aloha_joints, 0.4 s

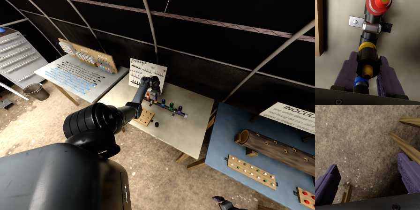R joints 7 -2 -10 92 -2 -99 12, 469 -163 925, 0 0 -100, 0 100 0, 94. L joints 17 30 58 55 -64 -88 -44, 345 687 931, 0 -1 -100, 71 70 0, 33. Torso joints 597. Base. Head 73 55. Camera 181 69 1720, 16 55 -82, 96 -29 0
[0.289, 0.528, 1.004, 0.960, -1.110, -1.544, -0.768, 0.36, 0.127, -0.028, -0.180, 1.599, -0.030, -1.729, 0.212, 1.00, 0.597, 0.000, 0.000, 0.000, 1.282, 0.958]

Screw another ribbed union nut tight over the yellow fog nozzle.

[0.282, 0.602, 0.926, 0.884, -1.256, -1.460, -1.466, 0.31, 0.127, -0.029, -0.182, 1.599, -0.029, -1.729, 0.213, 1.00, 0.597, 0.000, 0.000, 0.000, 1.281, 0.958]
